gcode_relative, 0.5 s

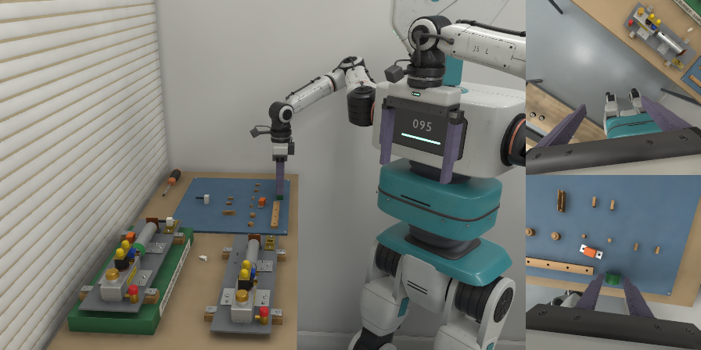R 115 -513 36, 0 0 -100, -69 -72 0, 48. L 291 78 324, 0 0 -100, 0 -100 0, 128. Base. Camera 1098 562 664, -60 -71 -37, -76 65 0

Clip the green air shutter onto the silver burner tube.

T1 G91 G1 X0.1 Y0.0 Z-19.3
